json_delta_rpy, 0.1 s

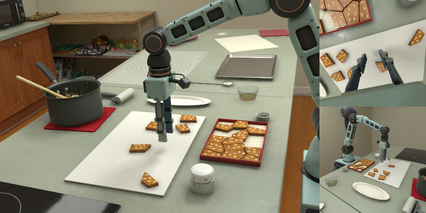R 498 42 74, -1 0 -100, -2 100 0, 47. Base. Camera 130 945 574, 36 -85 -39, -93 -36 -8

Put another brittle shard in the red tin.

{"arm": {"position": {"x": 19.7, "y": 5.5, "z": -1.2}, "rotation": {"roll": 0.1, "pitch": 0.0, "yaw": 2.8}}}
